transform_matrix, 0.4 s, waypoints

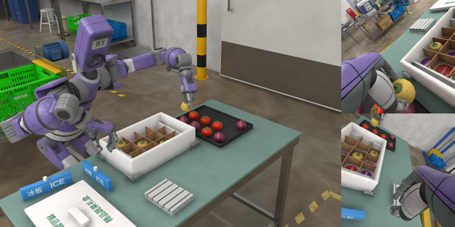R 479 -391 233, 0 0 -100, 62 78 0, 14, tips 15 32 124, 21 62 125, 4 62 125, -13 62 122. L 542 194 159, -5 -6 -100, -74 67 0, 27, tips 15 -17 124, 15 -75 125, 6 -45 63, -10 -43 56. Base. Camera 1194 -1212 905, -42 79 -46, 89 45 -4
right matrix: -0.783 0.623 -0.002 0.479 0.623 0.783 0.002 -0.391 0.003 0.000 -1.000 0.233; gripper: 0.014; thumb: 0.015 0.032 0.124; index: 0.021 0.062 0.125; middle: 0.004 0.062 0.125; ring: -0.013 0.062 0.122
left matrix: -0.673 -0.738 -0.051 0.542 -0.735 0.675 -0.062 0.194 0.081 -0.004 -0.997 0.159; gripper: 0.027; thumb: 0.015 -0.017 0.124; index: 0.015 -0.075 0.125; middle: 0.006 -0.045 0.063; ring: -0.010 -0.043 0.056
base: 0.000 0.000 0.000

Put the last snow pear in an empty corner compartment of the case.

right matrix: -0.782 0.623 -0.002 0.479 0.623 0.782 0.002 -0.391 0.003 0.001 -1.000 0.232
left matrix: -0.880 -0.468 -0.080 0.437 -0.465 0.884 -0.049 0.090 0.094 -0.006 -0.996 0.155; gripper: 0.012; thumb: 0.016 -0.028 0.122; index: 0.016 -0.064 0.123
